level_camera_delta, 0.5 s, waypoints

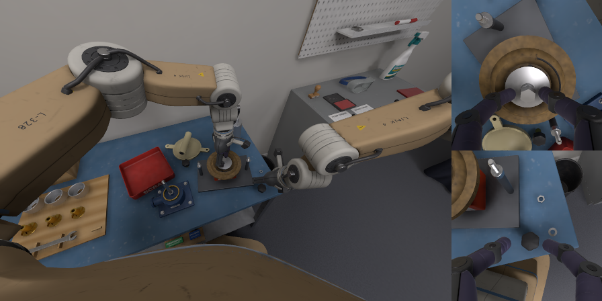R 143 513 243, -14 92 36, 99 12 8, 39, tips 0 -28 146, 0 28 146. L -7 494 326, 0 100 0, -34 0 -94, 28, tips 0 23 146, 0 -21 147. Base. Head 7 53. Camera 603, 0 80 60, 100 0 0

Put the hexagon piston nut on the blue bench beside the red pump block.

R500500500500500500501t500501500i500500500 L501500500500586499501t500500500i500500500 B500500500
